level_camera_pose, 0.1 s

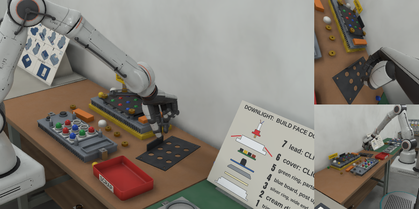R 22 805 1543, 21 97 -6, 29 0 96, 23, tips 21 44 177, 34 89 178, 9 89 178, -14 57 94, -30 56 84. Base. Camera 909, 1 41 91, 100 -1 0
R506701636521597494529500596023t500500500i500500500m500500500r500500500l500500500 B500500500

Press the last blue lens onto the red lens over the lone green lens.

R518701631526596491534500594023
